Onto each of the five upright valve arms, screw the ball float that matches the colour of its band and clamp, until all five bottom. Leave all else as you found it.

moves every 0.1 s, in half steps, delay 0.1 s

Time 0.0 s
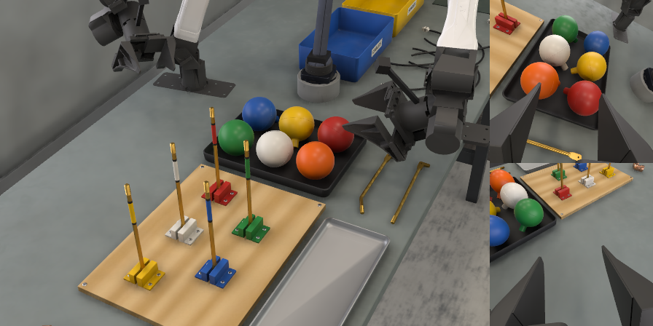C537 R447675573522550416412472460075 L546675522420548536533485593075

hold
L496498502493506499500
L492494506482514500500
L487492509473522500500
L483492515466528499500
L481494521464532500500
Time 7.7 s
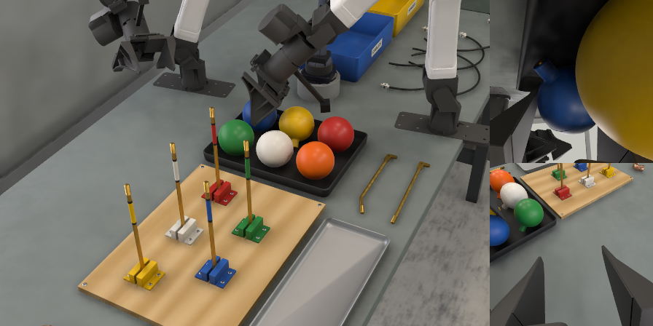C537 R447675573522550416412472460075 L502701562430571505480487403074

L492424488498498505500
L490386471494494510500
L484364450488490517500
L480368420481486525500
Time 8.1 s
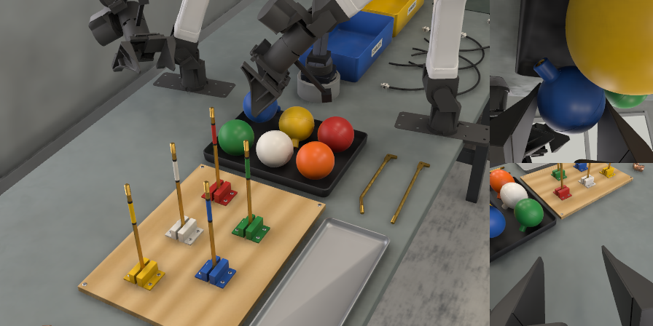C537 R447675573522550416412472460075 L502692559430571503481485403074

L482384397477482530500
L488402383473478527500
L492410377471476526500
L491408375471476526500
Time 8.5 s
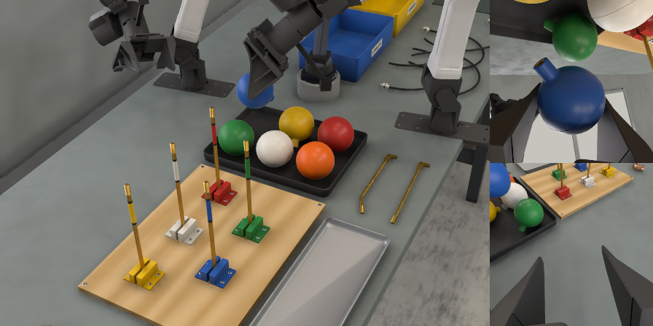C537 R447675573522550416412472460075 L499675543421560486494471404074

L492404377470478529500
L492406374470478529500
L492410374469478527500
L493408376469476527500
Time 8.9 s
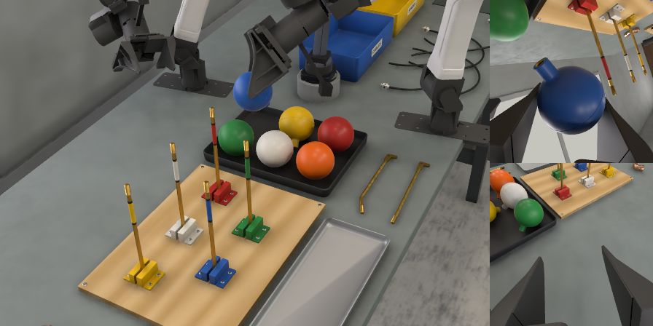C537 R447675573522550416412472460075 L498664522418547468510456411074

L493404376469476527500
L494406377469476527500
L496414377471476526500
L496420377471476523500
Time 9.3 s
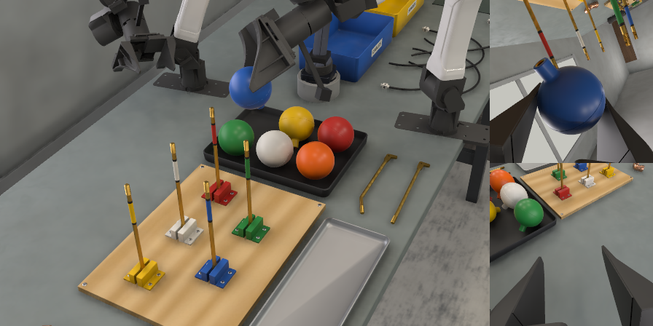C537 R447675573522550416412472460075 L497650502418528450529445422074

L495420375471476523500
L496418377470476524500
L498420376470478524500
L491426375471480523500
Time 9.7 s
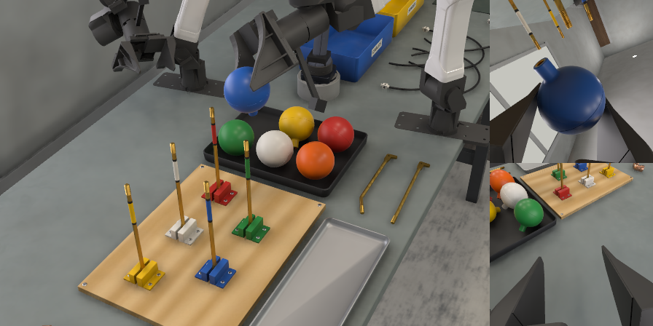C537 R447675573522550416412472460075 L496639482423509437546439436074

L479442374474482520500
L456474381480488514500
L438506390487494509500
L435524407492498506500
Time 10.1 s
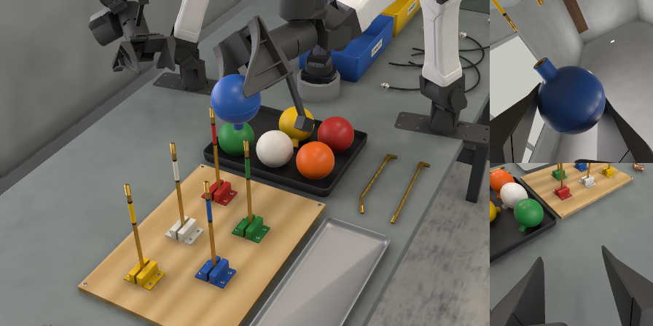C537 R447675573522550416412472460075 L491632462429493430557437448074

L443528426
L457522446
L469514462
L481506476
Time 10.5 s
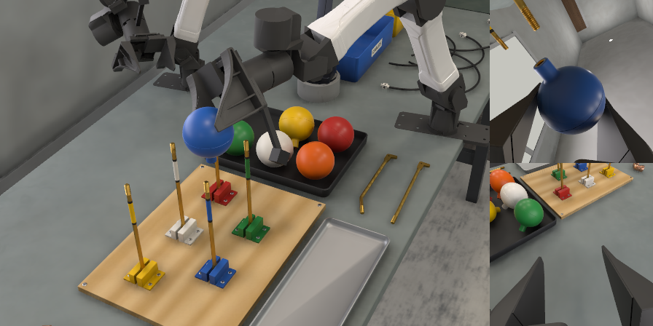C537 R447675573522550416412472460075 L482637450430491430558437449074

hold
hold
hold
L499510489495496498500
L502526486493492495500
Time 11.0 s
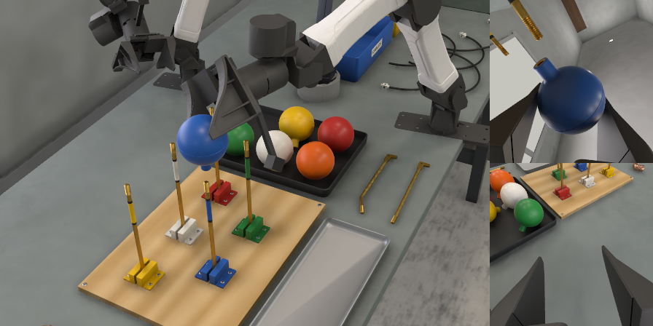C537 R447675573522550416412472460075 L481639449430492429558436449074

L503528483491490496500
L505522484492492497500
L504516489495494498500
L500514496
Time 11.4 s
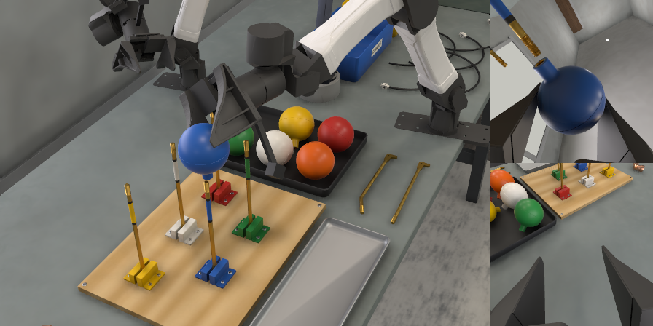C537 R447675573522550416412472460075 L481641447433490427559433455074

hold
hold
L495506494500500500500
L490500494498500501500
L491508496
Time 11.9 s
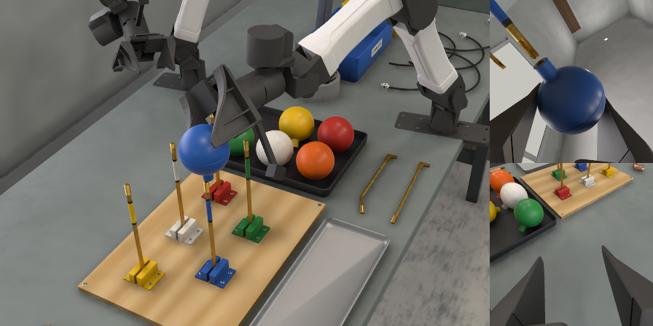C537 R447675573522550417412472460075 L481641447433490426559433455074

L496518493500500500500
L496518497
L498522501
L501534497503500496500
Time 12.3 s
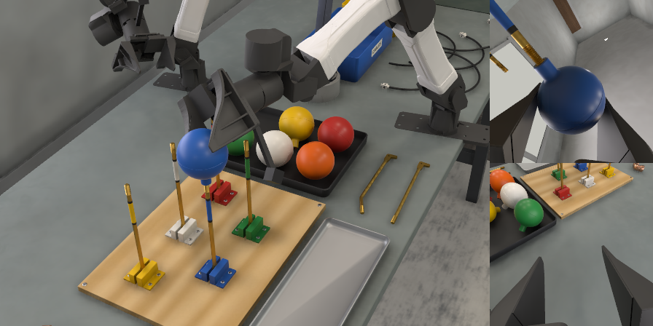C537 R447675573522550416412472460075 L480643446433490427559433455074

L499548498507500492500
L497548499
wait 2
L502538499507512492500
L505530502508524494500
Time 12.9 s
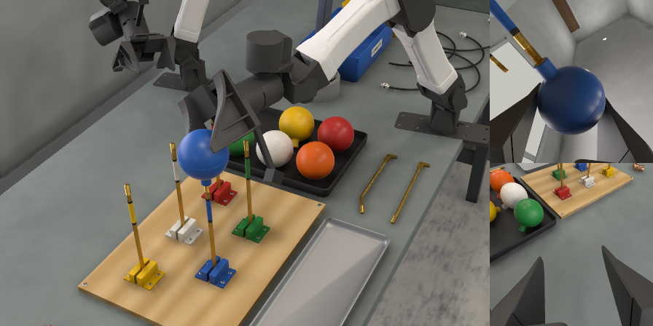C537 R447675573522550416412472460075 L481643446433489427560433456074

L506522504507534496500
L505510506504538498500
L501496506500536500500
L499480507495534503500
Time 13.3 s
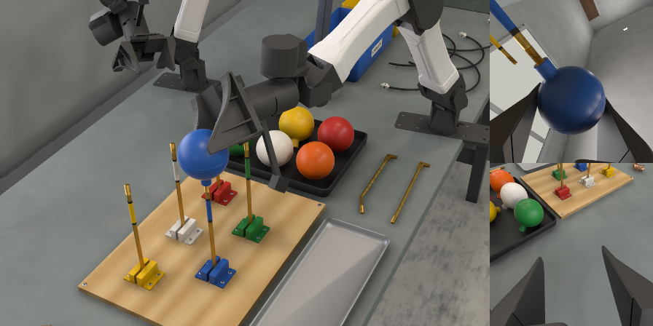C537 R447675573522550417412472460075 L481643447420489441550433445074

L499460507490526507500
L502444508488518511500
L501442506486510512500
L503442505
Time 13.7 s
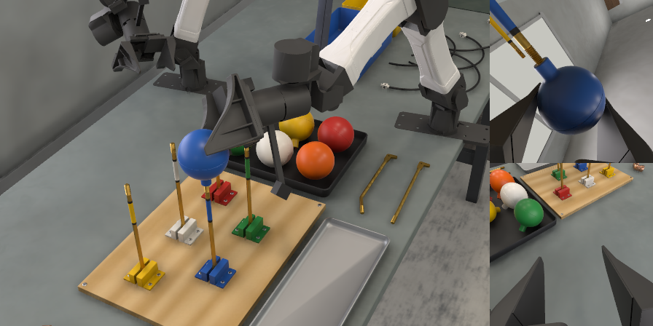C537 R447675573522550416412472460075 L480643448413489452542433439074

hold
hold
L496482509496504504510
L488520513506506499500
L491534500520502499500
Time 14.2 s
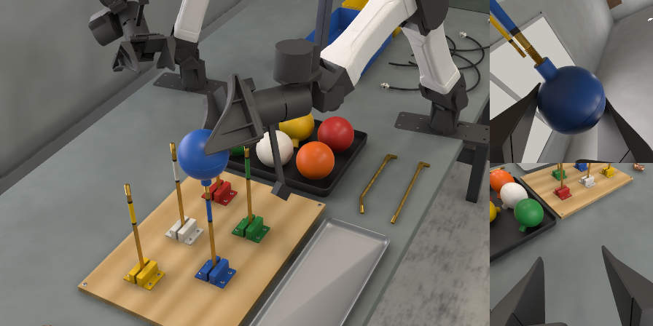C537 R447675573522550416412472460075 L480643448413489453541433438075

L489542488535500503500
L482542487546500506500
L477542489550502511500
L477540489551502512500
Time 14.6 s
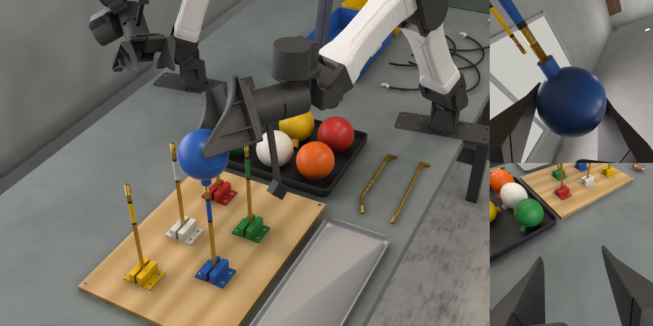C537 R447675573522550416412472460075 L479643447413491451544443431075

L478540491552502514500
L479538495554504513500
L482538500554506513500
L484536504553506511500
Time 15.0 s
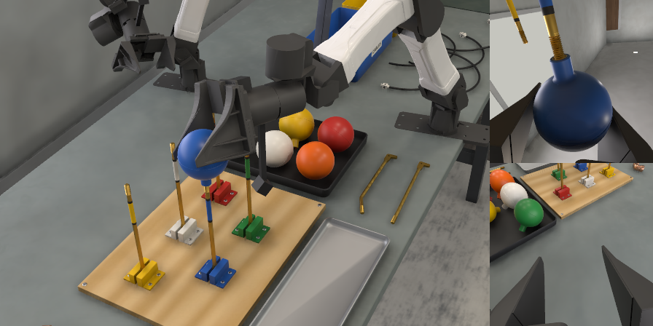C537 R447675573522550416412472460075 L476643446413493450549467419075

L486534507551506512500
L488532508547504510500
L491532509540504509500
L493534508530506503500
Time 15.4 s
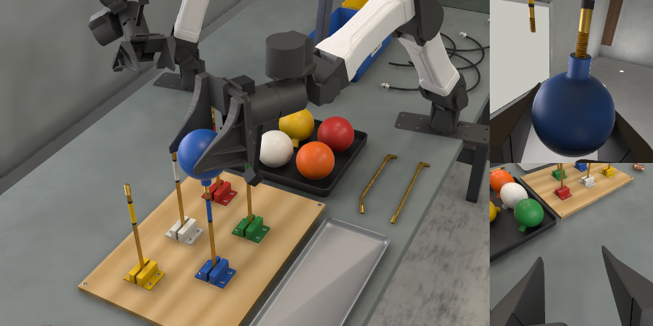C537 R447675573522550416412472460075 L475642446413497450550494413075

hold
hold
hold
L506520490504496498500
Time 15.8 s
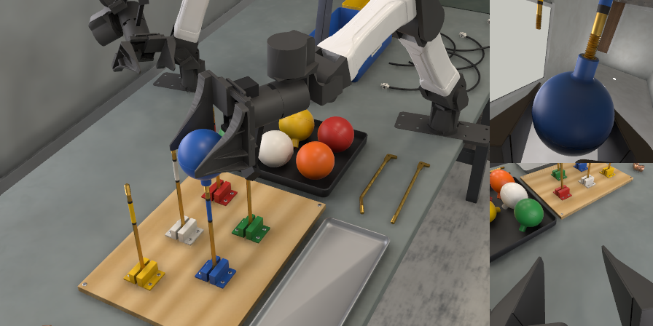C537 R447675573522550416412472460075 L475643446413498451549503413075

L527510478499488498500
L561508474497478499500
L597508476498472496500
L603508486500476496500
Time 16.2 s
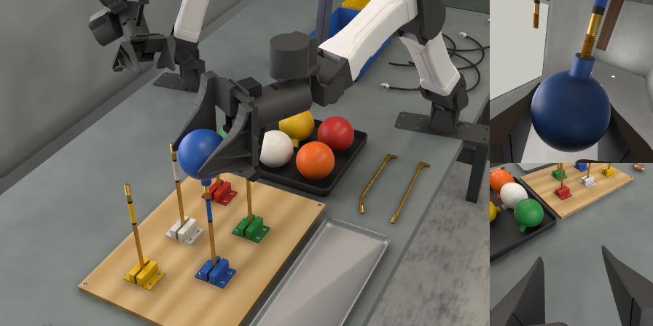C537 R447675573522550416412472460075 L478642445415496448552502415075

L582508494501484497500
L530510507503498496500
L476510523504514498500
L430510531506522499500
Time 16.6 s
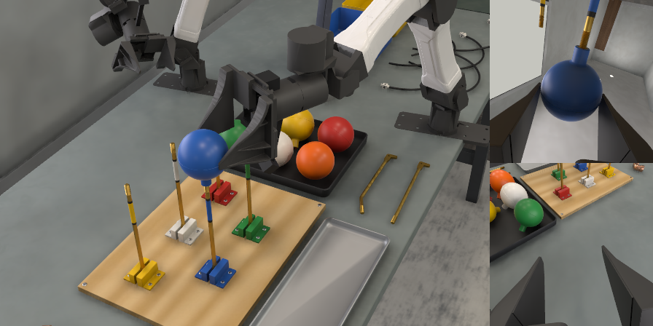C537 R447675573522550417412472460075 L484643450415497448552503415075

L397508532506528499500
L399508517504524500500
L420506509503516501500
L470506495500502500500
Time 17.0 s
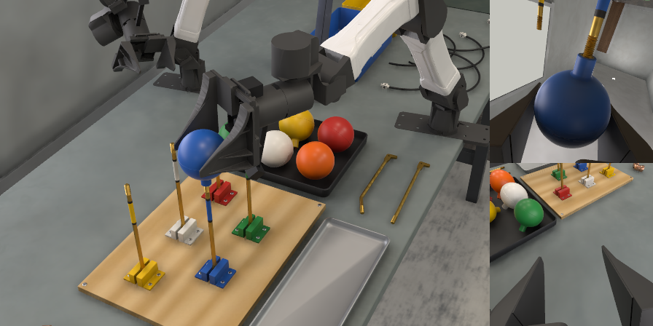C537 R447675573522550416412472460075 L475643447413498451549504413075

L521504480499488498500
L569504472498478496500
L604504475498472496500
L602506489
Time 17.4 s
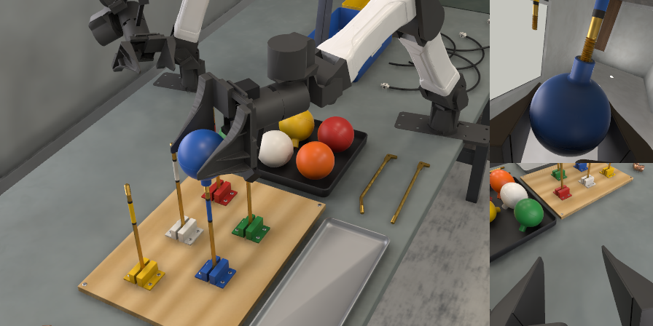C537 R447675573522550417412472460075 L478643445415497447553503415075

L580504495498486496500
L529504508501500497500
L476504523502516499500
L431504532504524500500
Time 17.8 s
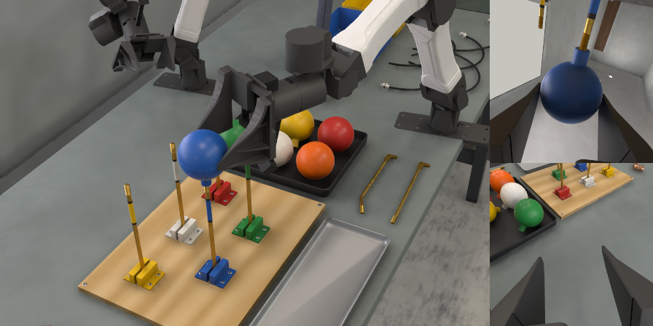C537 R447675573522550416412472460075 L483643449415498448552503415075

L398502533504528500500
L400502519
L420504511503516501500
L473504496500502500500
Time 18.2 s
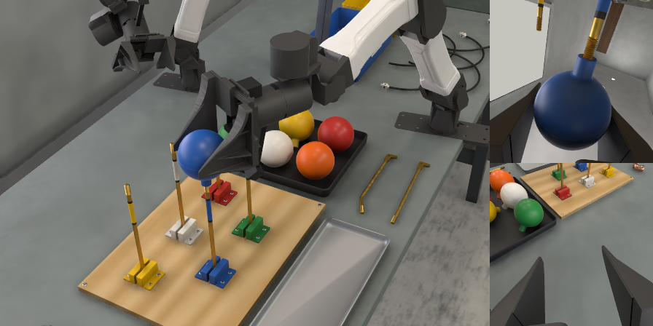C537 R447675573522550416412472460075 L475643446413498451549504413075

L528504484497488499500
L575504476496478497500
L609504476496472497500
L605502490498478496500
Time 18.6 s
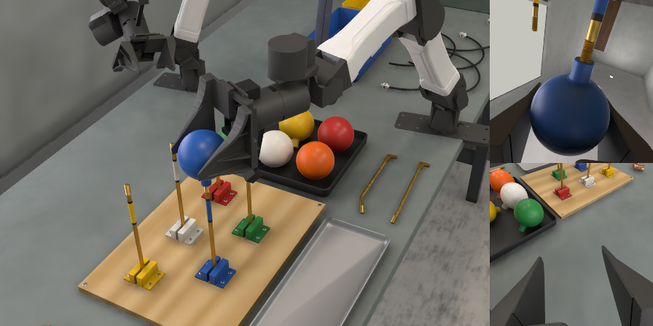C537 R447675573522550417412472460075 L478643445415497447553503415075

L583502496499486498500
L531502509502500499500
L478502522502514499500
L433500531504524500500
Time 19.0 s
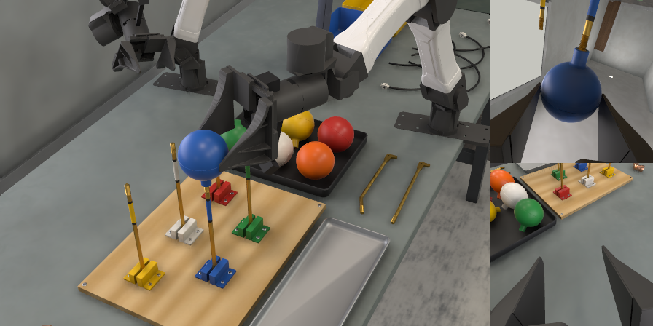C537 R447675573522550416412472460075 L484644450415498448552503415075

L397500532504528500500
L399500517503524501500
L420500509501514502500
L473500496500502500500
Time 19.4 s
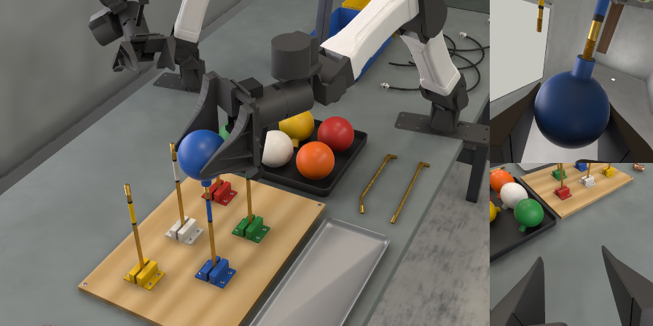C537 R447675573522550416412472460075 L476644447413499451549504413075

L526500480497488499500
L574502469497478499500
L608502470496472497500
L608502484498478496500
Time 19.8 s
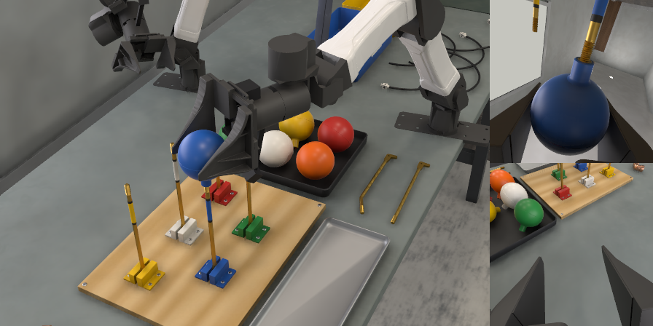C537 R447675573522550416412472460075 L478644445415497447553503415075

L587502490499484498500
L533502503500498500500
L478502518503512501500
L432500525504522500500
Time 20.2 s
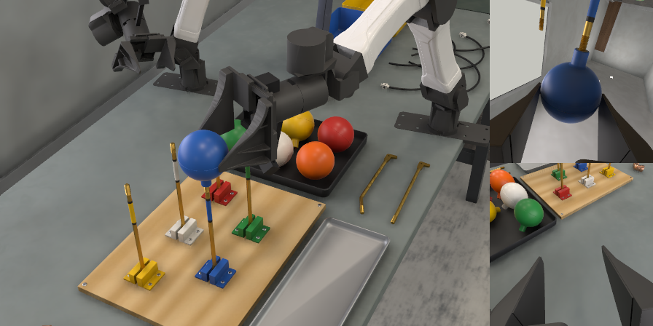C537 R447675573522550416412472460075 L484644450414498448552503414075

L398498529504528500500
L400498515503522501500
L420500506501514502500
L472500494498500501500
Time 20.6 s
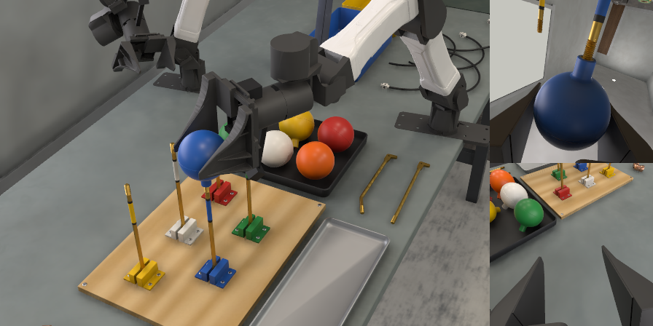C537 R447675573522550416412472460075 L475644446412499452548504412075

L523500479497486499500
L571500471496476500500
L606500476496472497500
L606500489
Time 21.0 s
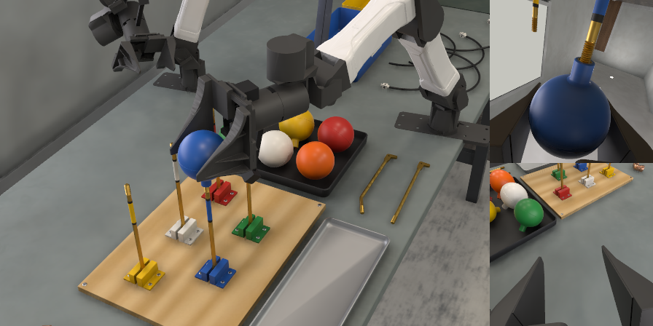C537 R447675573522550417412472460075 L478643445415497447553503415075

L584500494499484498500
L532500506500500500500
L478500522503516501500
L434498529504524500500
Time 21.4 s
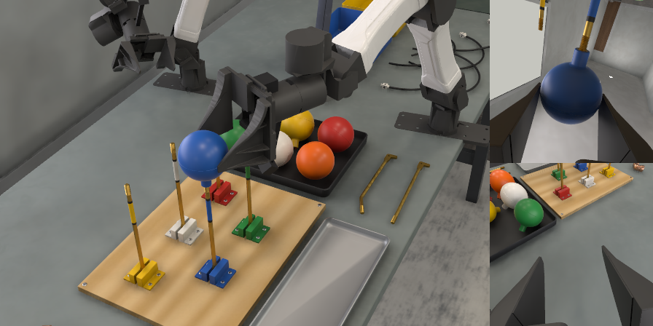C537 R447675573522550416412472460075 L483644449415498448552503415075

L399496531505528502500
L403496515503522501500
L423496507499514503500
L477498494498500501500
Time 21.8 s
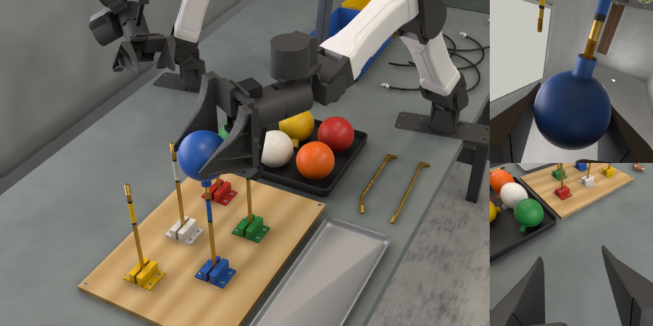C537 R447675573522550416412472460075 L475644446413499452548504413075

L528500479496488500500
L575502471495476498500
L606504476496472497500
L607504486498476496500
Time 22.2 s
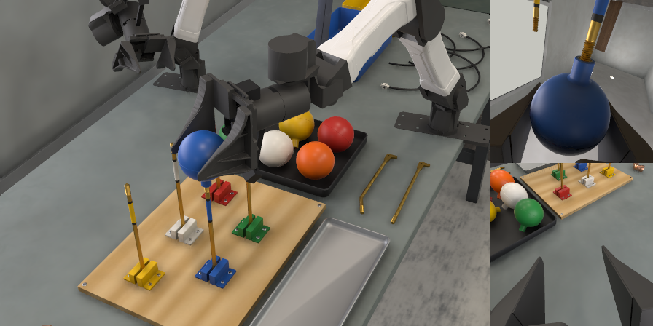C537 R447675573522550417412472460075 L478643445415497447552503415075

L584504494499484498500
L533506508499498498500
L480506523502514499500
L433504531504524500500
